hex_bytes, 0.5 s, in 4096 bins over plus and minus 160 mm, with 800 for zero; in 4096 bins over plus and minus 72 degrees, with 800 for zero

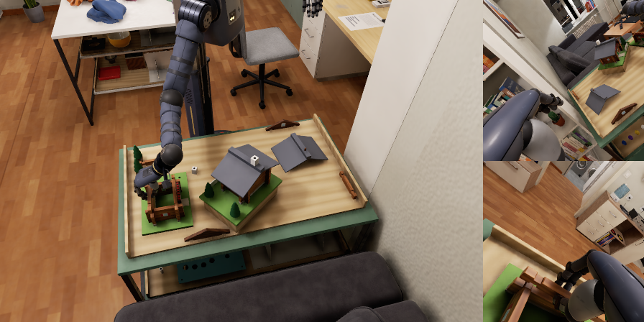R -344 1019 754, -4 100 2, -99 -4 -13, 7, tips 16 35 124, 24 56 125, 6 57 124, -10 43 56, -22 42 51. L 287 689 1513, 2 97 -26, -8 26 96, 96, tips 15 12 123, 21 -106 124, 4 -106 125, -13 -107 122, -28 -104 102. Base. Camera 1144, 0 74 67, 100 1 0

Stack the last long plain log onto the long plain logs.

80C80584281380F7B7FFF800800800800800800800800800800800800800800800800800800800800800000800800800800800800800800800800800800800800800800800800
